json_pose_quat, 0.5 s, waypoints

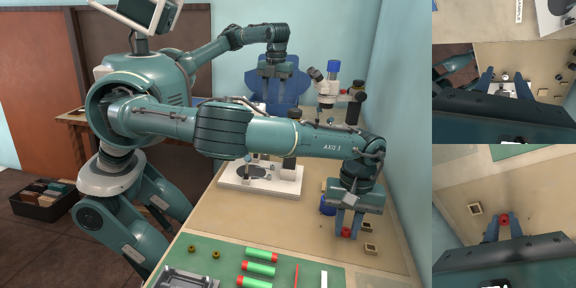R 557 -298 15, 0 0 -100, -98 22 0, 21. L 417 165 191, 0 0 -100, 88 -47 0, 46. Base. Camera 325 -852 472, -9 91 -41, 100 10 -1
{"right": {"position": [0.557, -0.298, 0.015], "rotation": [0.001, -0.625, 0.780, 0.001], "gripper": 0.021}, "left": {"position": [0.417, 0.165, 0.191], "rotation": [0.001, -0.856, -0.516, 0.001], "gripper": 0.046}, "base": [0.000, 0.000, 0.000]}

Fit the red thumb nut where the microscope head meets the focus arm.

{"right": {"position": [0.525, -0.248, 0.203], "rotation": [-0.001, -0.822, 0.569, -0.003], "gripper": 0.000}}
